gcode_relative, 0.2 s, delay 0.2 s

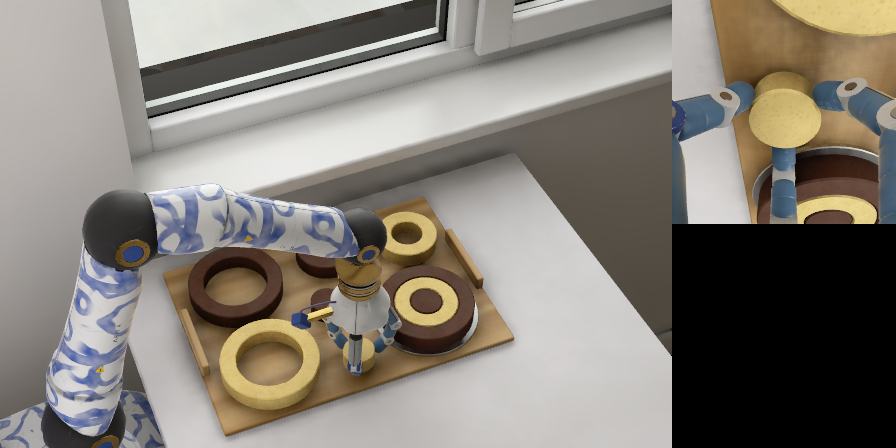R 464 -78 39, 1 0 -100, 67 74 0, 44, tips 0 -30 146, 26 15 146, -26 15 146. Base. Camera -134 -906 1379, 39 57 -72, 82 -57 -1

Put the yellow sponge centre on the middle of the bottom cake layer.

G91 G1 X25.1 Y2.2 Z17.8 A0.0 B0.0 C0.0 S28.8
M100 (thumb) 0.0 1.0 0.0
